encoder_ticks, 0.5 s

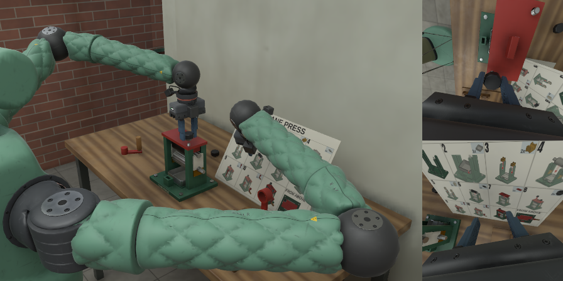R joints 96 65 -86 125 -112 76 58, 737 -292 204, 57 6 -82, 9 -100 -1, 58. L joints 114 25 -103 107 -70 81 149, 684 -42 223, 0 -1 -100, 95 -32 0, 35. Torso joints 569. Base. Camera -270 -845 784, 73 54 -42, 59 -80 0
3137,2785,1064,3471,770,2908,2706,58,3346,2335,876,3267,1249,2971,3746,35,569,0,0,2048

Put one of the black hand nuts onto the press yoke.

3137,2786,1064,3471,770,2908,2706,58,3341,2335,873,3269,1244,2966,3746,0,569,0,0,2048
